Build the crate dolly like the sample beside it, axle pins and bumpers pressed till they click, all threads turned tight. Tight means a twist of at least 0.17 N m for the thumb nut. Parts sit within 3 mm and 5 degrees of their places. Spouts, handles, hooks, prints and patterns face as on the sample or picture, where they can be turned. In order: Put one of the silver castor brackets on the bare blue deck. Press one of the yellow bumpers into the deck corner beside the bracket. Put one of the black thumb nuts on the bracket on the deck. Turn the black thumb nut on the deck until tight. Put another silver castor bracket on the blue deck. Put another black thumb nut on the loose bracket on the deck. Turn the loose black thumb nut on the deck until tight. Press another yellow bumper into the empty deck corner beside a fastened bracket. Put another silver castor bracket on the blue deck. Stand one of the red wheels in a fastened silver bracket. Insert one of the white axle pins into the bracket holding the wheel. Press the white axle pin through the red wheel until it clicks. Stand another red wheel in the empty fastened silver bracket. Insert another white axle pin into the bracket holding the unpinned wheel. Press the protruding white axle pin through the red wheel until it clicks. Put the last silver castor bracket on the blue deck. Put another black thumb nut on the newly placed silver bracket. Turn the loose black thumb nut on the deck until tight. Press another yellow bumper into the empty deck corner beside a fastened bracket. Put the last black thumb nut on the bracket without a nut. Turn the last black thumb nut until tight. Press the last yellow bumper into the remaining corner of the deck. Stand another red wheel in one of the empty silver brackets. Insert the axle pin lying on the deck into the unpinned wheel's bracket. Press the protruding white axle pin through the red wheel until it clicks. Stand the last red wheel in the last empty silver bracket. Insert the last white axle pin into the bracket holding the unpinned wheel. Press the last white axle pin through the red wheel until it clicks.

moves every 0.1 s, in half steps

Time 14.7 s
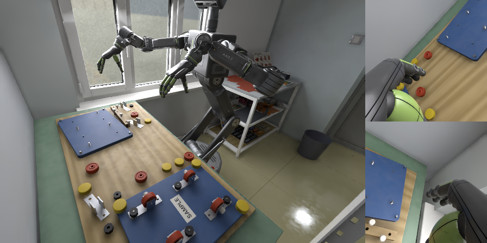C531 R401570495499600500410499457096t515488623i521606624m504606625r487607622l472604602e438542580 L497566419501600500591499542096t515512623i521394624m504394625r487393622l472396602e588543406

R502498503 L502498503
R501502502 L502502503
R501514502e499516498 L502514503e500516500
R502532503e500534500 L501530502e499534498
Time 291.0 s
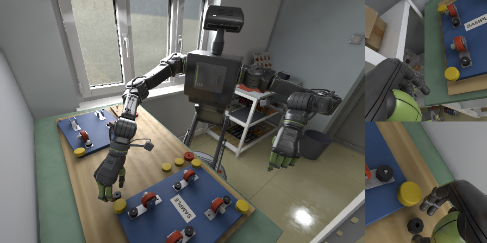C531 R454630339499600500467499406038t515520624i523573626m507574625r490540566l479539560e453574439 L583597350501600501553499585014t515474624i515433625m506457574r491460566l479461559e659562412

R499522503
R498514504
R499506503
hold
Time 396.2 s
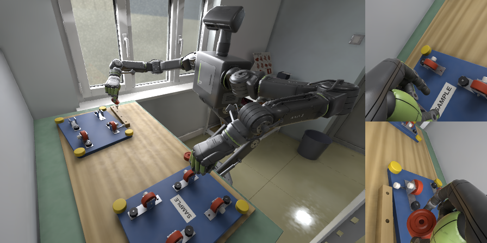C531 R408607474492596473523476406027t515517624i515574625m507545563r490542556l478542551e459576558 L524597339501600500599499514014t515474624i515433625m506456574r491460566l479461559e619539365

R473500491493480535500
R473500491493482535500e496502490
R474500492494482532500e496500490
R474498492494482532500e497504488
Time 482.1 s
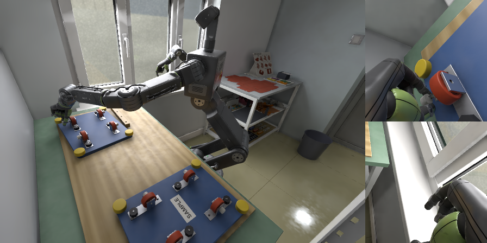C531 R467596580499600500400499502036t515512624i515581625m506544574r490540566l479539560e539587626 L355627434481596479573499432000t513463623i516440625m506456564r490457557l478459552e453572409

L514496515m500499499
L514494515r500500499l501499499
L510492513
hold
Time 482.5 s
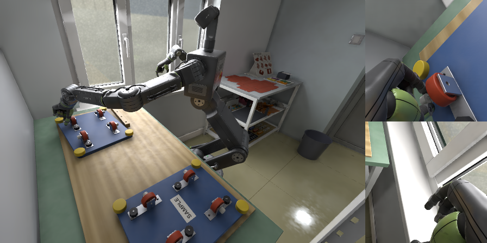C531 R467596580499600500400499502036t515512624i515581625m506544574r490540566l479539560e539587626 L356627435481596479573499432000t513462623i516440625m507455563r490457556l478458551e454572408

hold
L503492505
L498492501t510463479i509541475m500500499
L498492501
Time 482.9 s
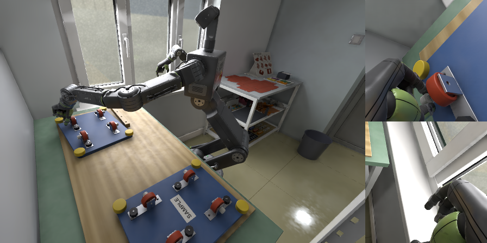C531 R467596580499600500400499503036t515512624i515581625m506544574r490540566l479539560e539587626 L356627435482596479573499432000t514462623i516440625m507455563r490457556l478458551e453572408

hold
hold
R503498501 L499492503t506471486i506532484
R506498501 Lt502490496i502512496
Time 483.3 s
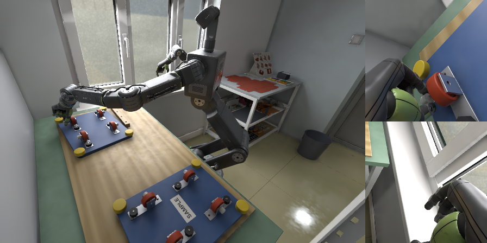C531 R467596580499600500400499502036t515512624i515581625m506544574r490540566l479539560e539587626 L355627435482596479573499432000t514463623i516441625m507455562r490457556l478458551e453572409

R508498502 Lt500501500i500499500
R510498501 Lt500502500i500496500
Lt500503500i499495500
R507498500 L503494501t500517500i499483500m500501505r500501502l500502504
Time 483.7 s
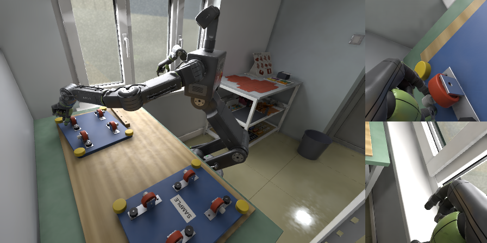C531 R468596580499600500400499502036t515512624i515581625m506544574r490540566l479539560e540587626 L355626435481596479573500432008t514468624i516436625m507455563r490457556l478458551e453572409

R506498501 L503486501t501532499i499473500m500501504r500502506l500501503
L503476501t501527500i500479500m500501508r500501504l501502506
L503468501500498500500t500514500m499501507l500500503
L504466500502494499500t500502501r500500502l500500503
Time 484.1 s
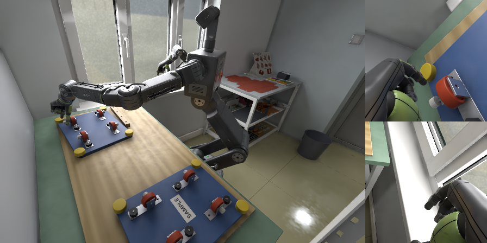C531 R469596580499600500400499502036t515512624i515581625m506544574r490540566l479539560e540586626 L355623435481596479573500432047t515496624i515412626m507456571r490459561l478460556e453571408

L504466500502486499500m500500503l500500502
L504470502504480500500t500499500r500500502
L504482502507472500500m500500501r500500502
L504490502507468500500r500500502l501500501
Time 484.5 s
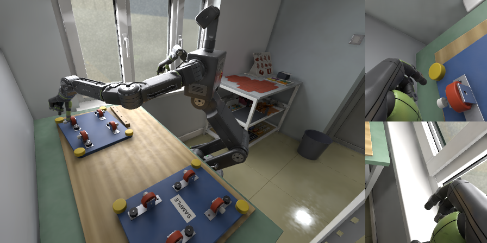C531 R469596580499600500400499502036t515512624i515581625m506544574r490540566l479539560e540586626 L356617435485597480584502446046t515495624i515412626m506457574r490459564l478460558e453569407

L504494502507464500500r500500502
L505496504509464499500l500501501
L507498503509464499500r500501501l500501501
L507500503507464500500r500501501
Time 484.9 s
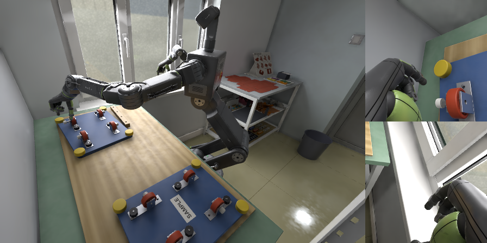C531 R469596580499600500400499502036t515512624i515581625m506544574r490540566l479539560e540586626 L356617436491598483596504471046t515495624i515412626m506457574r490460565l478461560e454569406

L505500504507462500500
L505498504509462499500
L504496502509464499500
L505498504509464499500
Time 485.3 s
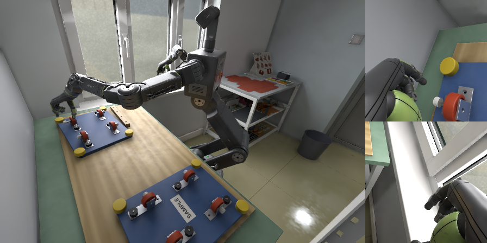C531 R469596580499600500400499502036t515512624i515581625m506544574r490540566l479539560e540586626 L357617436495599486600505496046t515495624i515412626m506457574r490460566l478461560e453570408

L507498503507464500500e488496512
L506498501506462499500
L506496501509462499500
L505498504509464499500
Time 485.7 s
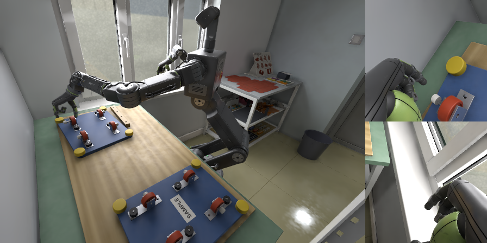C531 R469596580499600500400499502036t515512624i515581625m506544574r490540566l479539560e540587626 L358617437499600492596503527046t515495624i515412626m506457574r490460566l478461560e451569411

L507498503507464500500
L506498501507464500500
L506498501506468499500
L506498501506474499500
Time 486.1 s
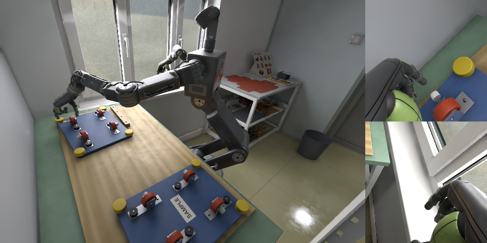C531 R469596580499600500400499502036t515512624i515581625m506544574r490540566l479539560e540587626 L359618438501600497586501551046t515495624i515412626m506457574r490460566l478461560e449570414

L504498502504480500500
L503498501503486501500
L503496501503492501500
hold
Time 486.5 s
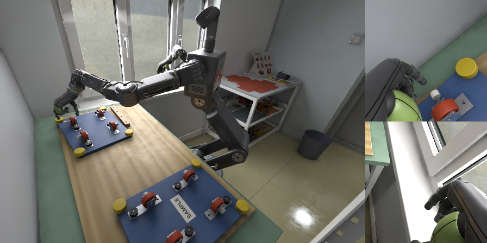C531 R469596580499600500400499502036t515512624i515581625m506544574r490540566l479539560e540587626 L359618438501600500581499558046t515495624i515412626m506457574r490460566l478461560e448571416

hold
L503506501497500499500
L504516500497498499500
L504524500500496500500
